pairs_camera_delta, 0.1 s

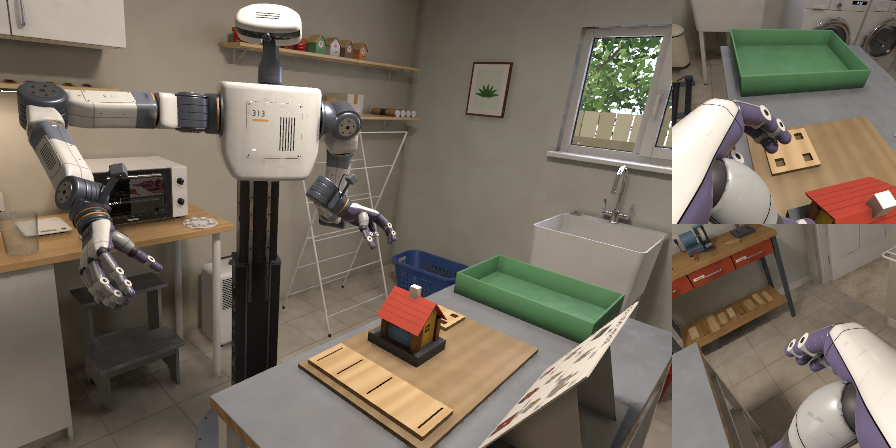R -344 98 790, 72 68 17, -4 29 -96, 96, tips 15 -12 123, 21 106 124, 4 106 125, -13 107 122, -28 104 102. L 130 50 1266, 45 86 -24, -70 18 -69, 69, tips 14 -5 124, 24 -89 125, 6 -89 126, -10 -40 66, -21 -39 59. Base. Camera 1515, 7 -96 -29

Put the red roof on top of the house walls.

R: position x=+1 y=+0 z=+0 rotation rx=+0.0 ry=+0.0 rz=+0.1 thumb thumb_x=+0 thumb_y=+0 thumb_z=+0 index index_x=+0 index_y=+0 index_z=+0 middle middle_x=+0 middle_y=+0 middle_z=+0 ring ring_x=+0 ring_y=+0 ring_z=+0 | L: position x=-7 y=-7 z=+9 rotation rx=+0.1 ry=-0.1 rz=-0.2 grip=+2 thumb thumb_x=+0 thumb_y=+1 thumb_z=+0 index index_x=+0 index_y=-1 index_z=+0 middle middle_x=+0 middle_y=-1 middle_z=+0 ring ring_x=+0 ring_y=+0 ring_z=+0 little little_x=+0 little_y=+0 little_z=+0 | base forward=+0 left=+0 turn_left=+0.0
